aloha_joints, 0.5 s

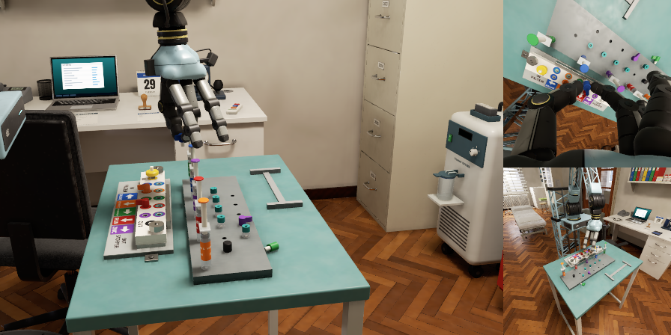R joints 15 15 -7 125 0 37 46, 533 -198 180, 3 -5 -100, 37 -93 6, 11, tips 0 -19 176, 30 108 169, 0 16 178, -30 109 169. Torso joints 522. Camera 395 -1228 466, 25 91 -34, 96 -27 -1
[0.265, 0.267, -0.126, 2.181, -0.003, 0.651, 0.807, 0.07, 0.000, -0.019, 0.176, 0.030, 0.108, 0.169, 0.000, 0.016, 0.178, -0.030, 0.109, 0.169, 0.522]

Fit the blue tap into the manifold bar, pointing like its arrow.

[0.080, 0.233, -0.275, 2.243, 0.017, 0.675, 1.631, 0.00, 0.000, -0.016, 0.175, 0.030, 0.108, 0.169, 0.000, 0.010, 0.176, -0.030, 0.109, 0.169, 0.522]
